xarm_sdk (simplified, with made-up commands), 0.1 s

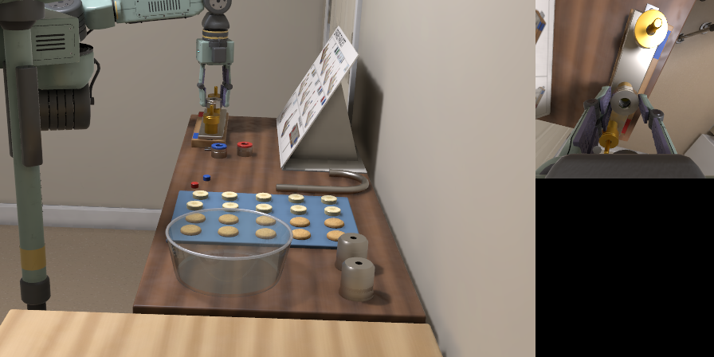R 713 189 90, 0 0 -100, -95 31 0, 43. Base. Camera -377 -1419 558, 59 74 -33, 79 -61 5
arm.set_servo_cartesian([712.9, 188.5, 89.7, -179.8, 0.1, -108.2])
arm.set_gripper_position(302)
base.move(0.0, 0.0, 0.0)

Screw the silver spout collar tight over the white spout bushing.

arm.set_servo_cartesian([712.9, 188.5, 88.0, -179.8, 0.1, -135.7])
arm.set_gripper_position(226)
